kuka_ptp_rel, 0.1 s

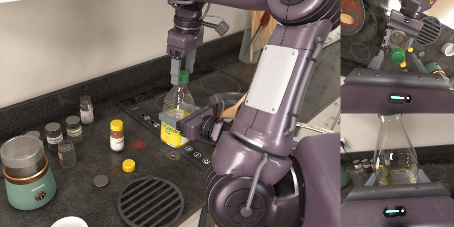R joints 65 -3 -90 91 14 -45 -118, 489 320 1090, 67 73 -14, 74 -68 0, 79. L joints 157 -16 138 93 68 61 -89, 479 308 1219, 0 0 -100, -88 47 0, 70. Torso joints 736. Camera -252 350 1600, 82 -2 -57, 3 -100 8

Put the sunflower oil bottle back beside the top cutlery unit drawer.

R: GRIP(68.9)
L: PTP_REL {A1 -0.09, A2 -0.42, A3 -0.64, A4 0.50, A5 0.48, A6 -1.09, A7 9.87}
